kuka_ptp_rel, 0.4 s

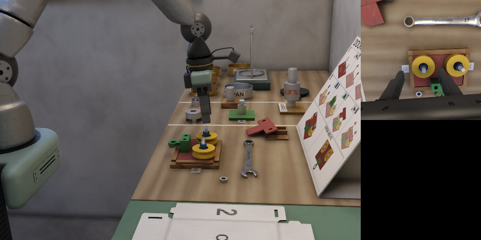R joints 35 35 -29 111 22 36 10, 289 -430 96, -1 -9 -100, -100 -5 2, 62. Torso joints 525. Camera -811 -531 459, 94 14 -32, 14 -99 -4

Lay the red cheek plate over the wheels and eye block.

PTP_REL {A1 -1.01, A2 8.50, A3 -0.11, A4 -14.31, A5 -1.38, A6 -0.28, A7 2.04}
